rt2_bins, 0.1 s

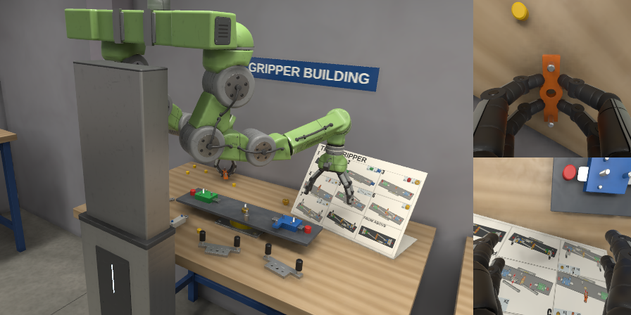R 425 -401 1010, 0 0 -100, -9 100 0, 126, tips 18 -74 147, 18 74 147, -18 74 147, -18 -74 147. L 645 181 881, 0 0 -100, -62 79 0, 14, tips 19 14 146, 18 -17 146, -18 -16 146, -18 14 146. Base. Camera -769 -774 1534, 80 51 -32, 54 -84 4

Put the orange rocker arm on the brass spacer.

0 128 128 128 128 128 128 0 128 128 128 128 128 128 128 128 128 128 128 128 124 124 143 128 128 124 254 128 128 128 128 128 128 128 128 128 128 128 128 128 128 128
